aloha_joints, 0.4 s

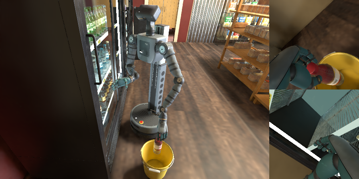R joints 12 5 -62 99 -68 -59 165, 458 95 836, 73 68 -6, 68 -74 0, 93, tips 15 -7 124, 21 100 126, 4 100 125, -13 100 122, -27 97 106. L joints 4 44 -45 57 -9 -28 102, 338 427 472, 0 0 -100, -75 -66 0, 33, tips 16 -25 125, 22 -73 126, 3 -72 125, -12 -66 121, -27 -67 109. Torso joints 631. Camera 990 876 1411, -55 -63 -54, -75 66 0
[0.072, 0.774, -0.790, 1.002, -0.160, -0.495, 1.777, 0.34, 0.016, -0.025, 0.125, 0.022, -0.073, 0.126, 0.003, -0.072, 0.125, -0.012, -0.066, 0.121, -0.027, -0.067, 0.109, 0.209, 0.080, -1.084, 1.724, -1.186, -1.036, 2.872, 0.97, 0.015, -0.007, 0.124, 0.021, 0.100, 0.126, 0.004, 0.100, 0.125, -0.013, 0.100, 0.122, -0.027, 0.097, 0.106, 0.631]

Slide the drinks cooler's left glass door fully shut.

[0.069, 0.775, -0.786, 1.003, -0.162, -0.493, 1.776, 0.19, 0.020, -0.059, 0.112, 0.020, -0.049, 0.119, 0.004, -0.060, 0.121, -0.012, -0.066, 0.121, -0.027, -0.067, 0.109, 0.205, 0.079, -1.080, 1.719, -1.192, -1.029, 2.877, 0.97, 0.015, -0.007, 0.124, 0.021, 0.100, 0.126, 0.004, 0.101, 0.125, -0.013, 0.100, 0.122, -0.028, 0.100, 0.104, 0.588]
